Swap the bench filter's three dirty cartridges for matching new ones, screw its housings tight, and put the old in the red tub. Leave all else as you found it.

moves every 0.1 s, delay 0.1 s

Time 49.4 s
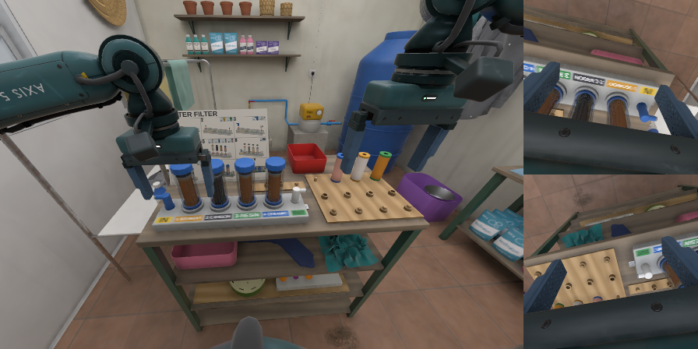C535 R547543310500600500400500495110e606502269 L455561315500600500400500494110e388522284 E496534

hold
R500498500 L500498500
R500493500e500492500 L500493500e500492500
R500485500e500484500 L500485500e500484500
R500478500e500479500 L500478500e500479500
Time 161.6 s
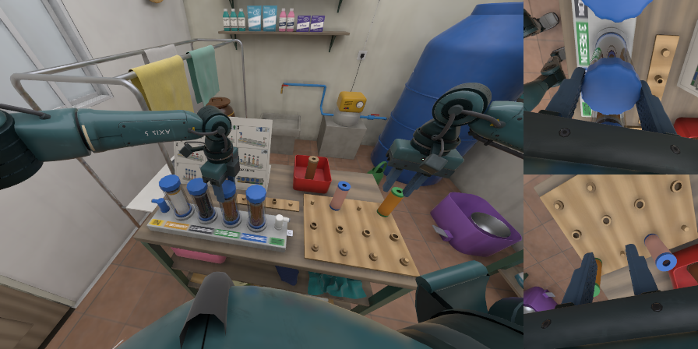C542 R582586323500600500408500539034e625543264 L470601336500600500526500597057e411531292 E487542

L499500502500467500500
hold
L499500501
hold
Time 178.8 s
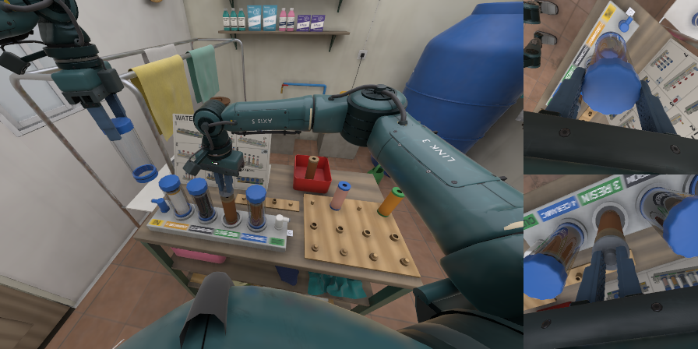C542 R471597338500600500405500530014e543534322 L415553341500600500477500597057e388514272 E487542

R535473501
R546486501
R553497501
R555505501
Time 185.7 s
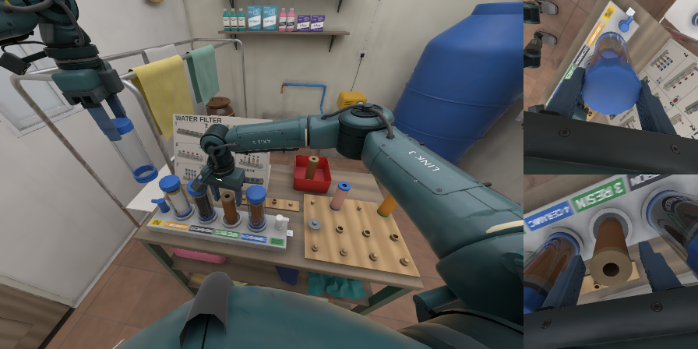C542 R471611337500600500405500530062e542543322 L415553341500600500477500597057e388514272 E487542

hold
R500500500500500500460
R500500500500500500460
R500500500500500500460
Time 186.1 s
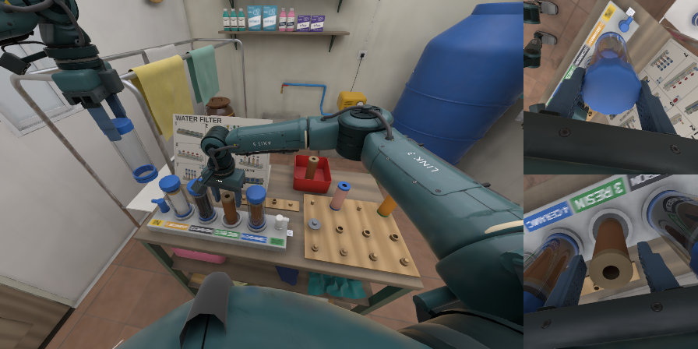C542 R471612338500600500405500530055e542544322 L415553341500600500477500597057e388514272 E487542

R500500500500500500460
R500500500500500500460
R500500500500500500490
R500500500500500500490
R500500500500500500490
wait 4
R500484500
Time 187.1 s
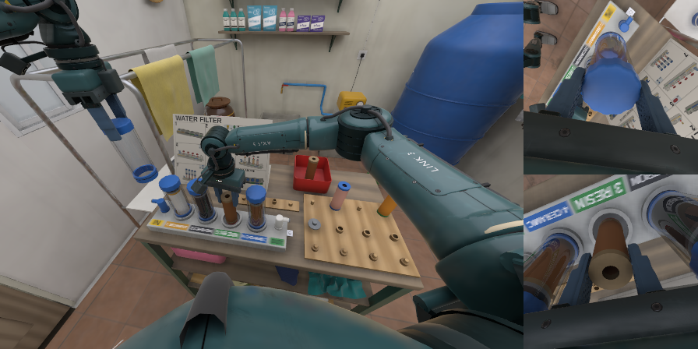C542 R471612338500600500405500530040e542544322 L415553341500600500477500597057e388514272 E487542

R500468500
R503455502
R508452505
R517460512
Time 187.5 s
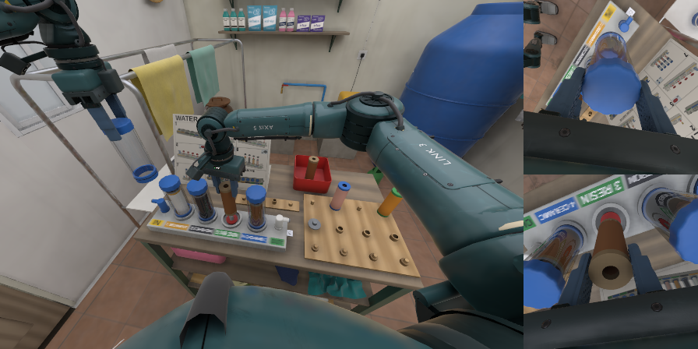C542 R472598338500600500405500530040e544538322 L415553341500600500477500597057e388514272 E487542

R526474519
R536488525
R542495529
R545498531
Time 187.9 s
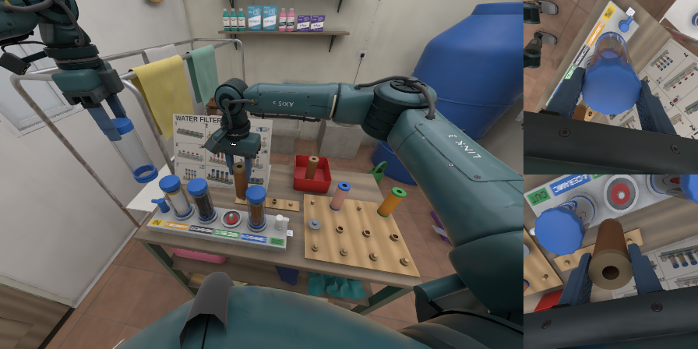C542 R484588346499600500405500530040e552533322 L415553341500600500477500597057e388514272 E487542

R545499531
R544499531
R544499531501500499500e523498495
R545499531
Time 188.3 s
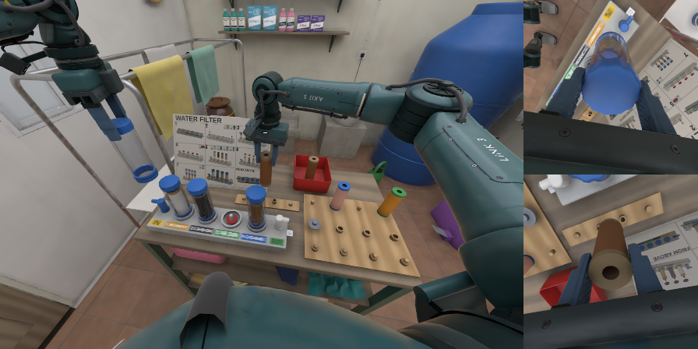C542 R504588359500600499405500530040e565534320 L415553341500600500477500597057e388514272 E487542

R545498531
R544498531
R544498531
R545499531
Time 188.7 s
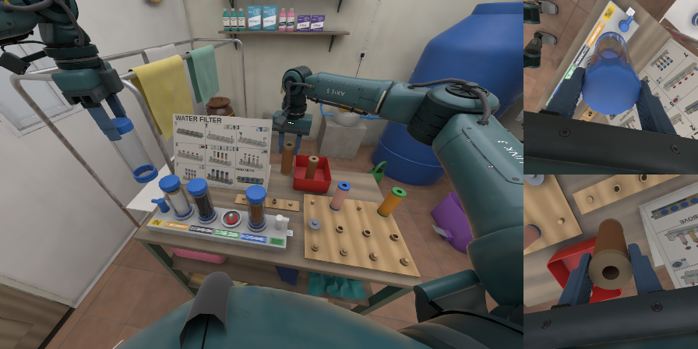C542 R521588370500600500405500530040e573534318 L414553341500600500477500597057e388514272 E487542

R544499530501500500500
R537499525
R527499519
R514499511
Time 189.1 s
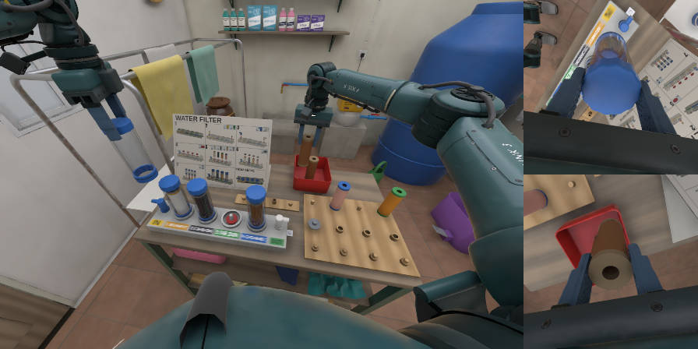C542 R540588383500600500405500530040e575535318 L414553341500600500477500597057e388514272 E487542

hold
R500499500
hold
R501501499
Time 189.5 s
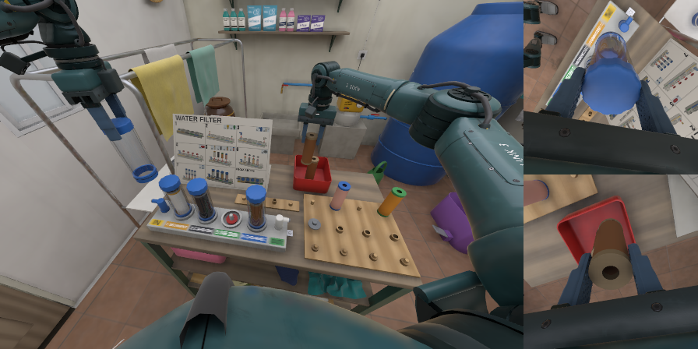C542 R542588385500600500405500530040e575535318 L415553341500600500477500597057e388514272 E487542

R500510498
R500521497
R500533498
R500541499
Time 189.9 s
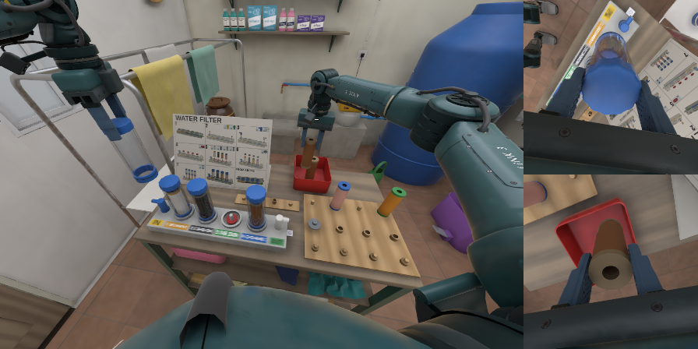C542 R543592384500600500405500530040e576537318 L415553341500600500477500597057e388514272 E487542

R499544499
R499544500
R500538500
R500529500
